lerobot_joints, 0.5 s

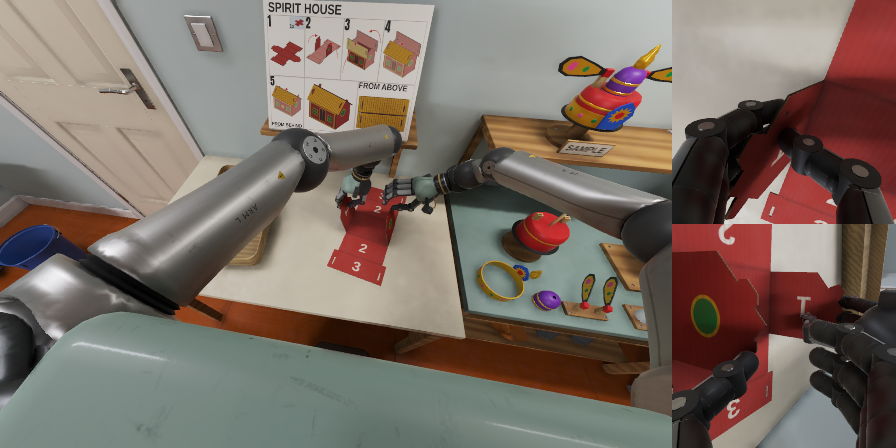R joints 79 38 -100 72 -39 36 45, 630 -91 140, 1 77 -64, 1 64 77, 39, tips 0 -29 145, 23 28 146, 0 28 147, -23 28 147. L joints 88 -16 -137 32 -70 30 -128, 651 50 76, 1 20 -98, -2 -98 -20, 0, tips 0 3 142, 23 -6 145, 0 -9 147, -23 -17 145. Torso joints 707. Base. Camera 126 10 703, 56 9 -82, 16 -99 0
{"right_j1.pos": 79.4, "right_j2.pos": 38.1, "right_j3.pos": -99.6, "right_j4.pos": 72.3, "right_j5.pos": -38.9, "right_j6.pos": 36.4, "right_j7.pos": 45.5, "right_grip.pos": 31, "right_thumb_x.pos": 0.0, "right_thumb_y.pos": -29.3, "right_thumb_z.pos": 145.1, "right_index_x.pos": 23.0, "right_index_y.pos": 27.7, "right_index_z.pos": 146.5, "right_middle_x.pos": 0.0, "right_middle_y.pos": 27.6, "right_middle_z.pos": 147.0, "right_ring_x.pos": -23.0, "right_ring_y.pos": 27.8, "right_ring_z.pos": 147.0, "left_j1.pos": 87.6, "left_j2.pos": -16.1, "left_j3.pos": -137.0, "left_j4.pos": 31.9, "left_j5.pos": -69.9, "left_j6.pos": 29.6, "left_j7.pos": -127.7, "left_grip.pos": 0, "left_thumb_x.pos": 0.0, "left_thumb_y.pos": 3.3, "left_thumb_z.pos": 141.9, "left_index_x.pos": 23.0, "left_index_y.pos": -5.7, "left_index_z.pos": 145.3, "left_middle_x.pos": 0.0, "left_middle_y.pos": -9.4, "left_middle_z.pos": 147.0, "left_ring_x.pos": -23.0, "left_ring_y.pos": -16.5, "left_ring_z.pos": 144.8, "t1.pos": 707.5, "forward.pos": 0.0, "left.pos": 0.0, "turn_left.pos": 0.0}

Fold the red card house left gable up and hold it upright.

{"right_j1.pos": 79.4, "right_j2.pos": 37.9, "right_j3.pos": -99.7, "right_j4.pos": 71.9, "right_j5.pos": -38.9, "right_j6.pos": 36.7, "right_j7.pos": 45.4, "right_grip.pos": 31, "right_thumb_x.pos": 0.0, "right_thumb_y.pos": -28.7, "right_thumb_z.pos": 144.8, "right_index_x.pos": 23.0, "right_index_y.pos": 27.7, "right_index_z.pos": 146.7, "right_middle_x.pos": 0.0, "right_middle_y.pos": 28.1, "right_middle_z.pos": 146.7, "right_ring_x.pos": -23.0, "right_ring_y.pos": 28.4, "right_ring_z.pos": 147.1, "left_j1.pos": 88.9, "left_j2.pos": -14.0, "left_j3.pos": -133.7, "left_j4.pos": 37.7, "left_j5.pos": -67.1, "left_j6.pos": 27.1, "left_j7.pos": -130.7, "left_grip.pos": 0, "left_thumb_x.pos": 0.0, "left_thumb_y.pos": -14.5, "left_thumb_z.pos": 131.4, "left_index_x.pos": 23.0, "left_index_y.pos": 6.9, "left_index_z.pos": 139.3, "left_middle_x.pos": 0.0, "left_middle_y.pos": 12.6, "left_middle_z.pos": 136.1, "left_ring_x.pos": -23.0, "left_ring_y.pos": -6.5, "left_ring_z.pos": 140.8, "t1.pos": 706.9, "forward.pos": 0.1, "left.pos": 0.2, "turn_left.pos": 0.0}
